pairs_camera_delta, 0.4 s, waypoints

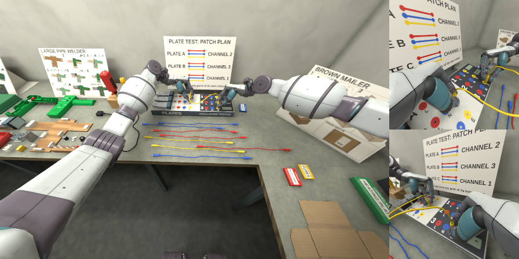R 146 -153 762, -60 63 50, -21 -72 66, 0, tips 24 42 153, 25 69 155, 9 56 79. L -29 -199 800, 48 81 34, -62 59 -52, 0, tips 22 -44 153, 25 -70 154, 9 -55 79. Base. Camera 1352, 0 -63 -78

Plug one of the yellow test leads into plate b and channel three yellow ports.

R: position x=+0 y=+3 z=+3 rotation rx=-0.1 ry=+0.1 rz=+0.0 grip=+1 thumb thumb_x=+1 thumb_y=+16 thumb_z=-5 index index_x=+2 index_y=-16 index_z=-6 middle middle_x=+0 middle_y=+0 middle_z=+0 | L: position x=+0 y=+0 z=+1 rotation rx=-0.1 ry=+0.0 rz=+0.0 thumb thumb_x=+3 thumb_y=-15 thumb_z=-5 index index_x=+2 index_y=+14 index_z=-5 middle middle_x=+0 middle_y=+0 middle_z=+0 | base forward=+0 left=+0 turn_left=+0.0
